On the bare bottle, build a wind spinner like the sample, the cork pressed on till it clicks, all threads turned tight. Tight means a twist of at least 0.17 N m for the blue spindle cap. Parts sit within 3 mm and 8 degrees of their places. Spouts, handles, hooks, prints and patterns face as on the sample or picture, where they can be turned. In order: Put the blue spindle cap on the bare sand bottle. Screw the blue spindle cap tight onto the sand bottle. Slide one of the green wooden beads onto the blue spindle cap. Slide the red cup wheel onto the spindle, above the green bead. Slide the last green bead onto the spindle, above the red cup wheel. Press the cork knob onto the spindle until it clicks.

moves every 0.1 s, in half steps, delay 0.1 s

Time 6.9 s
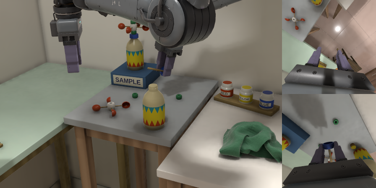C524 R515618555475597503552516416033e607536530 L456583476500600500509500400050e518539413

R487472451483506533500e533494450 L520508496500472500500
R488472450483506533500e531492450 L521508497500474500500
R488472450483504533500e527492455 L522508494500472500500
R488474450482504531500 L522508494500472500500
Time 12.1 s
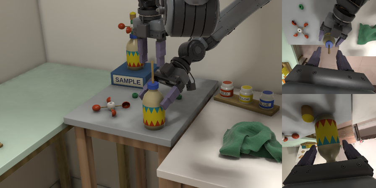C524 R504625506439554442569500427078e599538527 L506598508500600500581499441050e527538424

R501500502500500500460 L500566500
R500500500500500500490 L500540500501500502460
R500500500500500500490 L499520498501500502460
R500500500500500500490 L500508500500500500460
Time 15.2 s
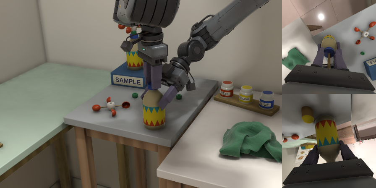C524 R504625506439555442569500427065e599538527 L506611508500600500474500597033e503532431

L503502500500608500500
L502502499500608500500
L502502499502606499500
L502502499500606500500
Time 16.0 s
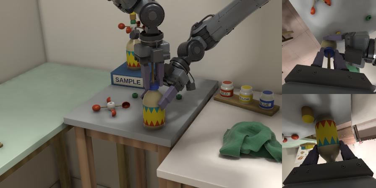C524 R504625506439555443569500427065e599538527 L506611508500600500596500529033e486520440

L500502500500584500500
L500502500500552500500
L500502500500488500500
L500500500500426500500
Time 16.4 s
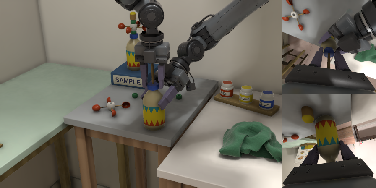C524 R504625506439555443569500427065e599538527 L506612508500600500598500480043e482515443

L500498500500400500500
L498500501500398500500
L498500501501398502500
L500500500501396502500e534532476
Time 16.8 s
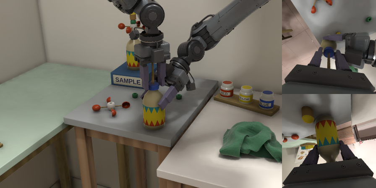C524 R504625506439555443569500427065e599538527 L506612508500600500586500551043e487520439

L500500500500396500500
L500500500500398500500
L498500501500398500500
L500502500500398500500
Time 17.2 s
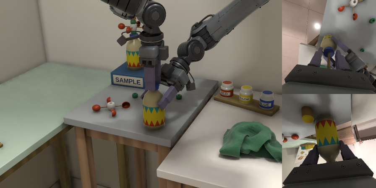C524 R504625506439555443569500427065e599538527 L506611508500600500524500597043e494527434

L500500500500398500500e550528478
L501500502500398500500
L501500502498398501500
L500500500498398501500
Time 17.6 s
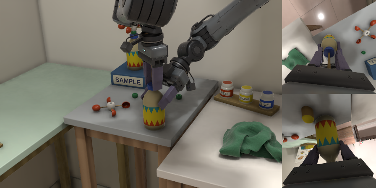C524 R504625506439555443569500427065e599538527 L506612508501600500448500585043e505533430

L500500500501400502500
L499500498501400502500
L499500498500398500500
L500500500500398500500
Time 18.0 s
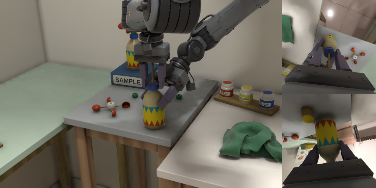C524 R504625506439555443569500427065e599538527 L506612508500600500403500523043e515536425

L500500503500400503500
L500500503500398503500
L500500500500398500500
L500500500500398500500
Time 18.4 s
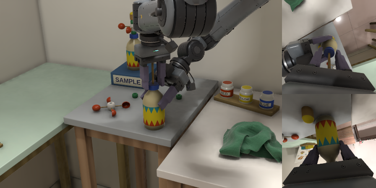C524 R504625506439555442569500427065e599538527 L506612508500600500415500447043e521538422

L500500500501400502500
L500500500501400502500
L500500500500398500500
L498500501500402500460
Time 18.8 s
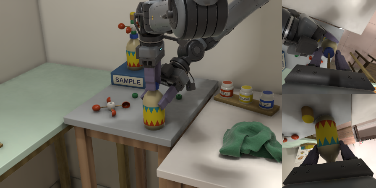C524 R504625506439555443569500427065e599538527 L506612508500600500477500403043e526538422

L498500501500420500460
L500500500498442501460
L500500500498470501500
hold
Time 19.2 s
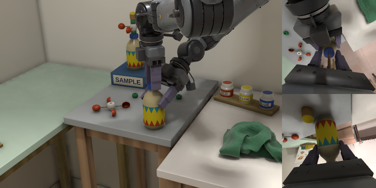C524 R504625506439555442569500427065e599538527 L506612508500600500531500405037e530538424

L500500500501500502467
hold
hold
hold
L500500500500546500500
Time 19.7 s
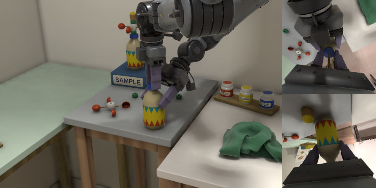C524 R504625506439555443569500427065e599538527 L506612508500600500532500405033e530538424

L500500500500592500500
L500500500500606500500
L500500500500606500500
L500500500500606500500
